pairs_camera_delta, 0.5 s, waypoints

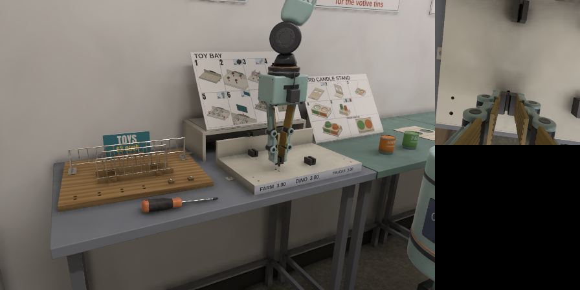R 187 27 976, 0 95 31, 90 -13 41, 22. Base. Camera 411, 0 -95 -31

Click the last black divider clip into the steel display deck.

position x=+0 y=+27 z=+9 rotation rx=+0.0 ry=+0.0 rz=+0.0 grip=-22 | base forward=+0 left=+0 turn_left=+0.0
